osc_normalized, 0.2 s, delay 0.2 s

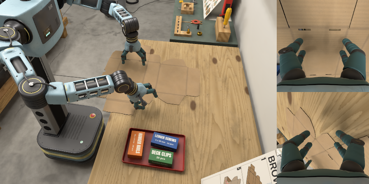R 627 -191 898, 40 40 -82, -64 -52 -57, 64, tips 19 -40 131, 19 40 131, -19 40 131, -19 -39 131. L 507 89 886, 5 1 -100, 100 1 5, 99, tips 19 57 131, 19 -58 131, -19 -58 131, -19 57 131. Base. Camera 735 -869 1675, -15 67 -73, 98 19 -2

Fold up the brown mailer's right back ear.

[0.011, 0.028, 0.008, 0.045, -0.056, 0.278, -0.14, 0.000, 0.000, 0.000, 0.000, 0.000, 0.000, 0.000, 0.000, 0.000, 0.000, 0.000, 0.000, 0.004, -0.002, -0.035, -0.011, 0.001, 0.000, -0.77, 0.000, 0.000, 0.000, 0.000, 0.000, 0.000, 0.000, 0.000, 0.000, 0.000, 0.000, 0.000, 0.000, 0.000, 0.000]
